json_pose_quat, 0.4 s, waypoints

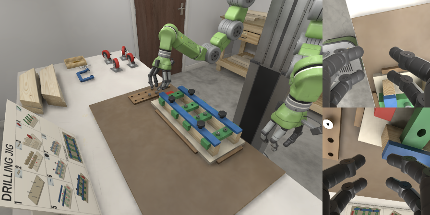R 597 -184 996, 33 11 -94, -33 94 0, 27, tips 18 -21 147, 18 22 147, -18 21 147, -18 -21 147. L 456 362 1011, 0 0 -100, 98 -20 0, 33, tips 19 24 147, 18 -25 147, -18 -24 147, -18 24 147. Base. Camera 997 521 1481, -40 -68 -61, -85 52 -1
{"right": {"position": [0.597, -0.184, 0.996], "rotation": [0.173, -0.166, 0.971, 0.029], "gripper": 0.027, "thumb": [0.018, -0.021, 0.147], "index": [0.018, 0.022, 0.147], "middle": [-0.018, 0.021, 0.147], "ring": [-0.018, -0.021, 0.147]}, "left": {"position": [0.456, 0.362, 1.011], "rotation": [0.001, 0.775, 0.632, -0.001], "gripper": 0.033, "thumb": [0.019, 0.024, 0.147], "index": [0.018, -0.025, 0.147], "middle": [-0.018, -0.024, 0.147], "ring": [-0.018, 0.024, 0.147]}, "base": [0.000, 0.000, 0.000]}

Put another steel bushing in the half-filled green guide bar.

{"right": {"position": [0.613, -0.260, 0.939], "rotation": [0.171, -0.158, 0.972, 0.028], "gripper": 0.028, "thumb": [0.018, -0.022, 0.146], "middle": [-0.018, 0.020, 0.146]}, "left": {"rotation": [0.000, 0.777, 0.629, 0.001], "thumb": [0.018, 0.025, 0.146], "middle": [-0.018, -0.025, 0.146], "ring": [-0.018, 0.025, 0.146]}}
